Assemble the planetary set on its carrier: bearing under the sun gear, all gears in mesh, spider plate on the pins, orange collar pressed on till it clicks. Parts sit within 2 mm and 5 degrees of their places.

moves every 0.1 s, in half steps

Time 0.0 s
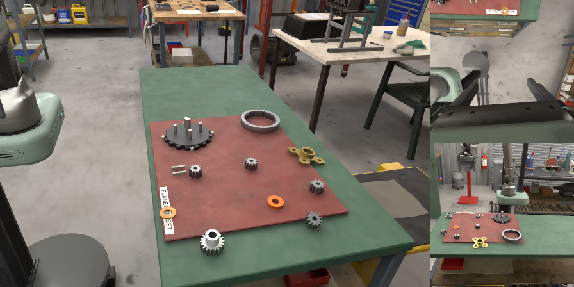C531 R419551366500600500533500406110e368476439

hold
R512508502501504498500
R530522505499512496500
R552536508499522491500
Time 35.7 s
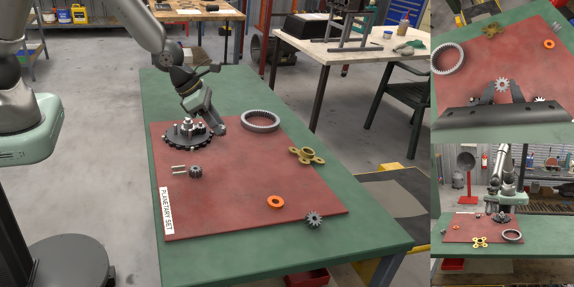C531 R505601438558582495492500400032e410490444

R409486558500496500500
R411486559500496500500
R409486557
R417496553499496502500
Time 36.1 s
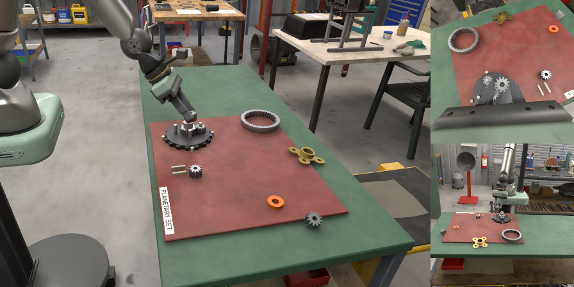C531 R485598450558581496494500400032e394482454

R427512548
R451524531
R477530515
R494528504
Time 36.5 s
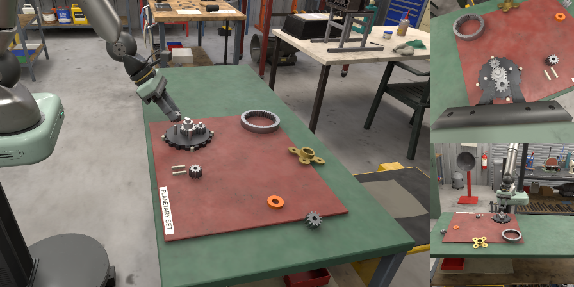C531 R476603456558582497495500400032e390480461

R499518502
R500508500
R500504500
R500502500
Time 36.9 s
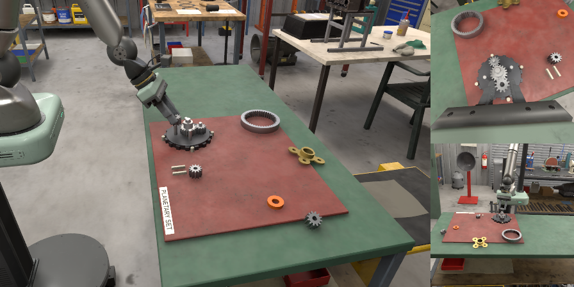C531 R476605456558582497495500400032e393481461

hold
hold
hold
R500500500501498498500
R501502498
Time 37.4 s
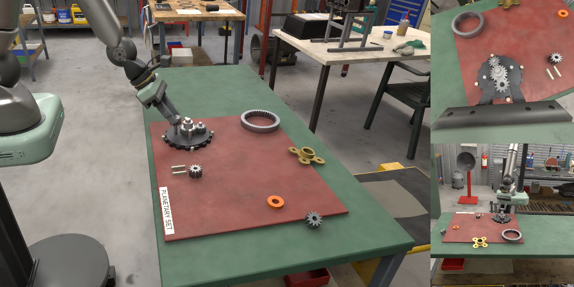C531 R476605456558581498496500400032e393481461

R499506497
R498512499
R500514500
R500516500
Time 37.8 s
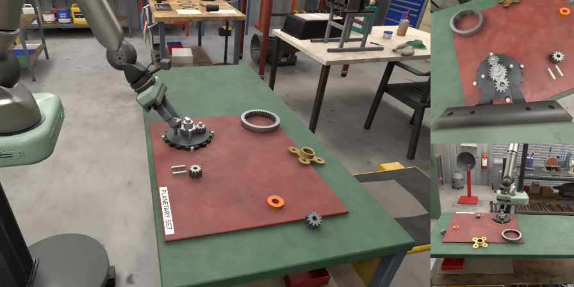C531 R476608455558581498496500400032e395482461

R500520500
R500522500
R500522500
R500520500
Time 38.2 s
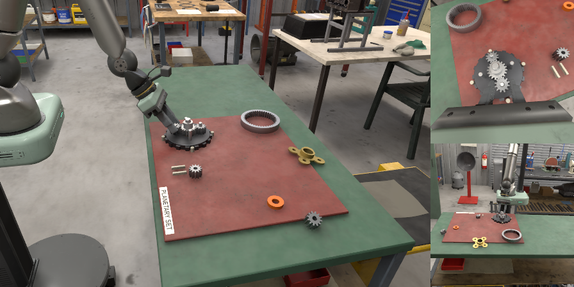C531 R476613455558581498496500400032e400485462

R500514500
R500508500
hold
hold
R500500500500500500510
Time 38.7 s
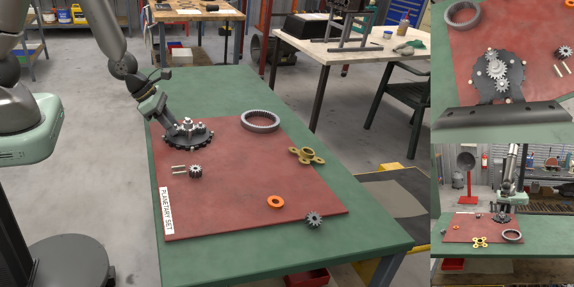C531 R476614455558581498496500400032e402486462

R500500500500500500507
hold
hold
R500496500
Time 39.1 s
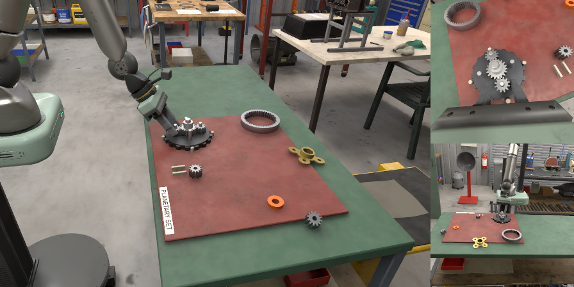C531 R476614455558581498496500400039e402486462

R500478500
R502458494
R508444477501502504500
R518440457501504509513
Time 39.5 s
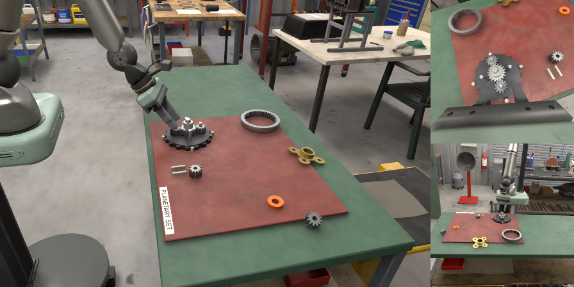C531 R477606453557582497495500400039e395482459

R523462442502506511500
R526490435502508511500
R530506430502508511500
R532510422502508513500
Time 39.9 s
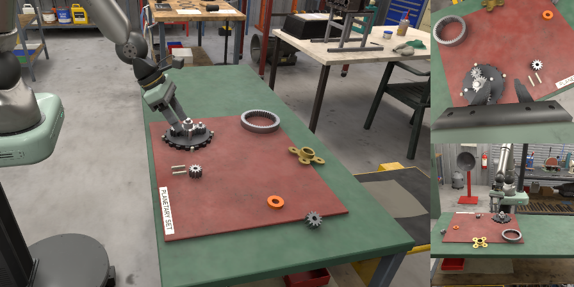C531 R482602439550587496490501401052e395482446

R536512413503510516500
R537514409502510518500
R536514413503510516500
R530518428502510513500
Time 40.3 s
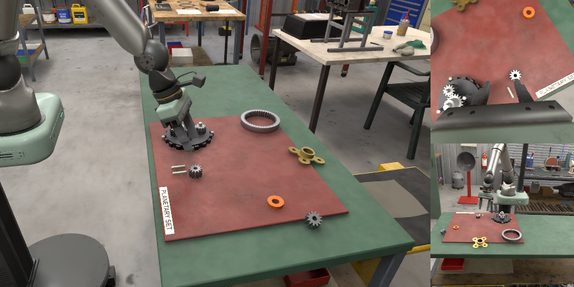C531 R491605420538592494482501402052e404488433

R522522444501508509500
R512522468501504504500
R505520487
R503516499
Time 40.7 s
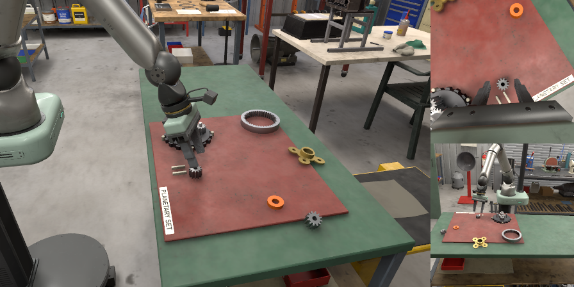C531 R494610412533594494479501402052e409493429

R502510501
R500506500
hold
hold
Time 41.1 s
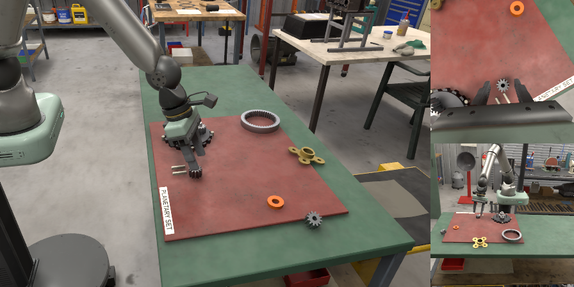C531 R494611412533594493479501402052e410494428

hold
R498516499499500502500
R498532499
R500532500499500502500
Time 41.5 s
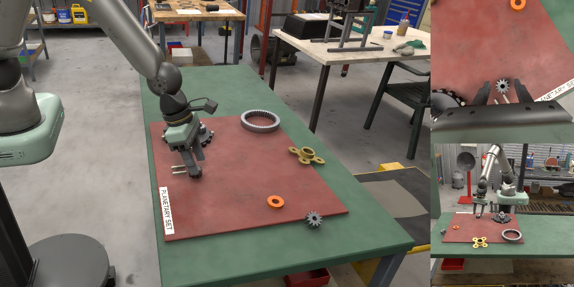C531 R494616412532594493479500402052e412495428

R500524500
R499516502
R500510500
hold
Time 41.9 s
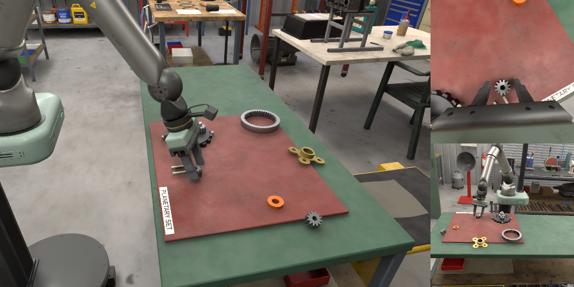C531 R494619412532594493479500402052e415497428

hold
R500500500500500500460
R500500500500500500460
R500500500500500500465
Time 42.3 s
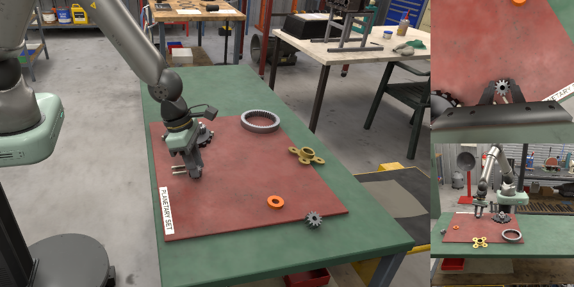C531 R494619412532594493479500402032e415497428

hold
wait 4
R499476504500502500500
R497454514500508500500
R493450538500520500500
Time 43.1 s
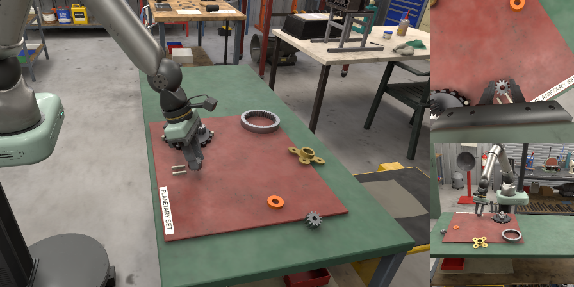C531 R493612414532594491474500403032e412494431

R490460562500530500500
R490468575498536499500
R488472574497538501500
R488476574499538502500
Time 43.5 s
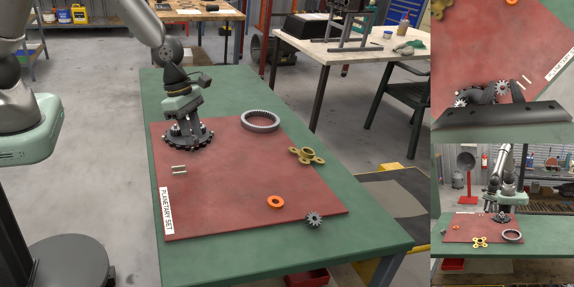C531 R491605430528594483449499414032e409489449

R486478574500536500500
R487480570500534500500
R490484562500532500500
R493498544500522500500
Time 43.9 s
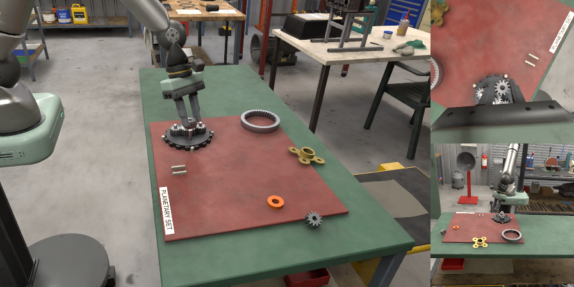C531 R488602445523594476429500429032e406488463

R495512526500512500500
R498514512502506501500
R500512506
R500508500500500500500
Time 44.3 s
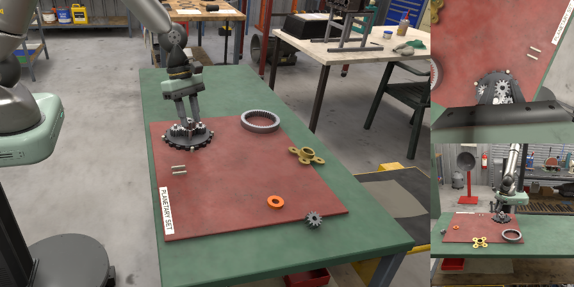C531 R487605447522595476426500432032e407489465

R500504500
hold
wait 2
R500504500
R501508498
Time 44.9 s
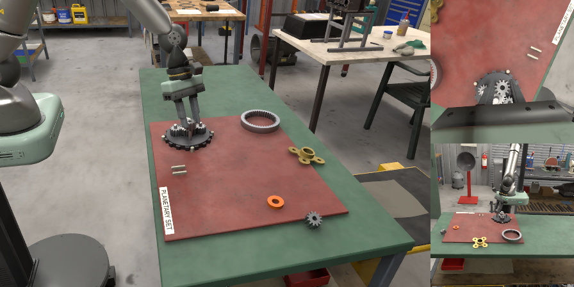C531 R487605447522594476426500432032e408489466

R501510498
R500512500
R500514500
R500516500
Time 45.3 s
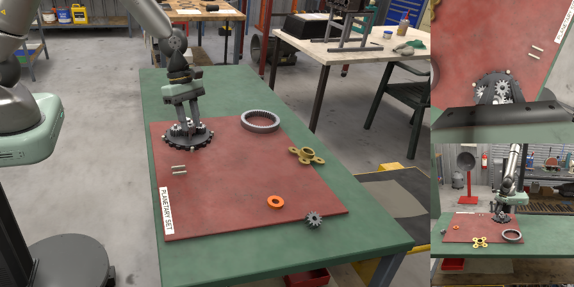C531 R488608447522594476426500432032e409490466

R500520500
R500522500
R500522500
R500520500
